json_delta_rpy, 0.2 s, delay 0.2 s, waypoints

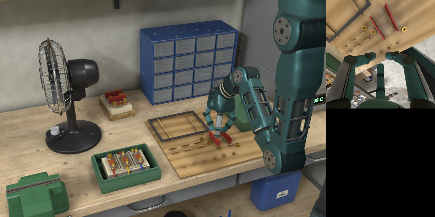R 308 -117 115, 1 1 -100, -99 11 -1, 27, tips 0 -22 152, 19 11 153, -19 11 153. Base. Camera -111 836 833, 48 -70 -53, -82 -57 2

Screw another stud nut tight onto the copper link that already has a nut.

{"arm": {"position": {"x": -43.1, "y": -81.3, "z": -31.8}, "rotation": {"roll": -0.4, "pitch": 0.4, "yaw": -22.0}, "thumb": {"thumb_x": 0.0, "thumb_y": -0.2, "thumb_z": 0.1}, "index": {"index_x": 0.2, "index_y": 0.4, "index_z": 0.1}, "middle": {"middle_x": -0.2, "middle_y": 0.4, "middle_z": 0.1}}, "base": {"forward": 0.3, "left": 0.0, "turn_left": 0.0}}
